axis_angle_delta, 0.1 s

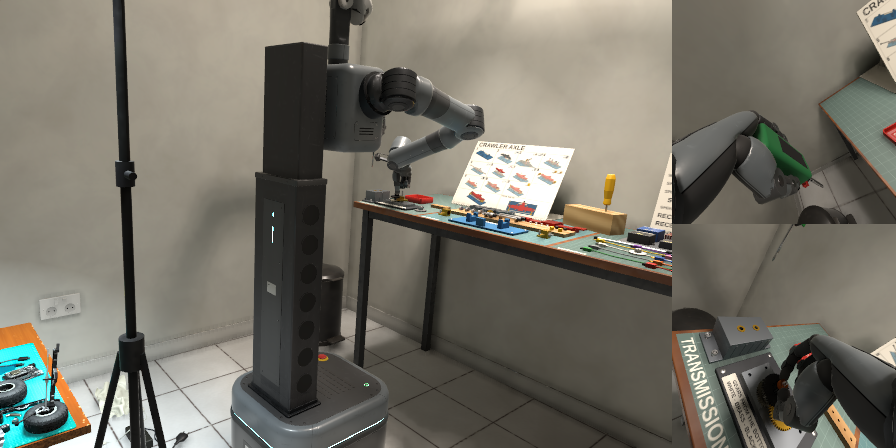R 522 134 848, 4 3 -100, 86 51 5, 3, tips 17 30 108, 25 55 109, 6 44 72, -13 40 64. L 646 402 1071, 0 0 -100, -100 -8 0, 36, tips 16 -18 123, 26 -70 124, 6 -70 125, -16 -87 121. Base. Camera -980 -1182 1135, 65 73 -21, 75 -66 5

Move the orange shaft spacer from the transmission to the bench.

right position: -0.1 -0.1 0.6; gripper: 0.0; thumb: 0.1 0.3 -0.1; index: 0.0 -0.3 -0.1; middle: 0.0 0.0 -0.2; ring: 0.0 0.0 -0.2
left position: 0.0 0.0 0.1; gripper: 2.1; thumb: 0.6 -3.7 -1.2; index: -0.2 2.4 -0.8; middle: 0.0 1.5 -0.6; ring: 0.0 0.0 0.0
base: 0.0 0.0 0.0
